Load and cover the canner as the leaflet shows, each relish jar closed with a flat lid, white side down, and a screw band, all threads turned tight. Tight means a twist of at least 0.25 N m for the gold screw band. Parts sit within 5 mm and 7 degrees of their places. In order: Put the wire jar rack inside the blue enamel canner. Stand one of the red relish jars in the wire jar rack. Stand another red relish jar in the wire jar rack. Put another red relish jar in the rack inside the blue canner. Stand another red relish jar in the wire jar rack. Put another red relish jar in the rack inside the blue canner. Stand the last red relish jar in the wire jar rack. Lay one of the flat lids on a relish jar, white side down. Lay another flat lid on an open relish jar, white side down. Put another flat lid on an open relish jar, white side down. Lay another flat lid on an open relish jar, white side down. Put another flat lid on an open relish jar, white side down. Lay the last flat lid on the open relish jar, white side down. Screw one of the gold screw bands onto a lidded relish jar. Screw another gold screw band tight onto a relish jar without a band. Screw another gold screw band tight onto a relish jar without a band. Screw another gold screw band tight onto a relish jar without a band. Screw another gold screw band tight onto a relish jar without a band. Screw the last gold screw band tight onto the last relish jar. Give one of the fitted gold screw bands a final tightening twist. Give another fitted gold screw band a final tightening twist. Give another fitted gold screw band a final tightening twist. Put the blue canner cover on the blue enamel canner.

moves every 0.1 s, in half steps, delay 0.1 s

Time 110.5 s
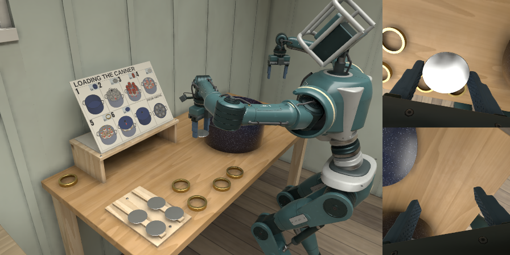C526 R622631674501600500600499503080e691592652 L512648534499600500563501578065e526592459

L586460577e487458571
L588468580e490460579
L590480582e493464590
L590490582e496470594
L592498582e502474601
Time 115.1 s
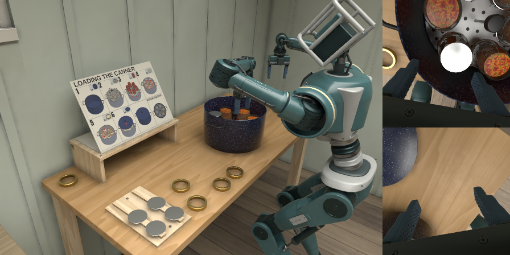C526 R622631674501600500600499503080e691592651 L555639571500600501564500577079e525577500

L421500405e490520386
L419502405e500520383
L419508405
L421518407
L421530407
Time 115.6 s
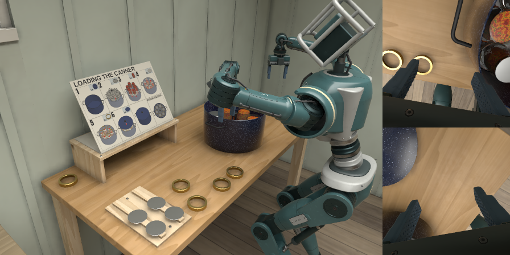C526 R622631674501600500600500503080e691592651 L535640548500600501563500578079e524583474

L423538410
L425542412500500500500
L423544412
L423544410e535530437
L423542410498498500500
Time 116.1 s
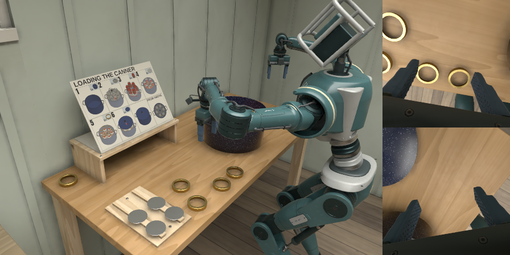C526 R622631674501600500600500503080e692592652 L512651520500600501563499577079e532597447

L423542412
L425544412
L423542412500500502500
L423542412
L423544412
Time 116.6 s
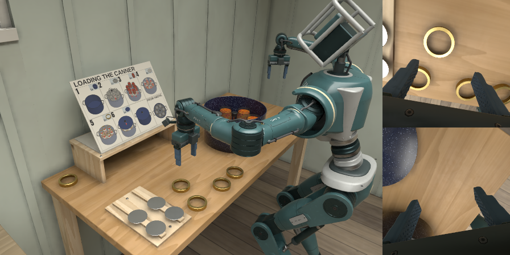C526 R622631674500600500600500503080e692592651 L491663495500600500563500578079e538603438

L423542414
L426540418
L433536425502498502500
L448528442
L464518462
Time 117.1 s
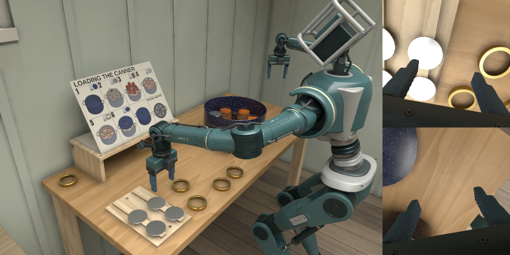C526 R622631674501600500600499503080e692592652 L471674472500600500562499578079e537604441

L482508484e491494513
hold
hold
L500500502
hold
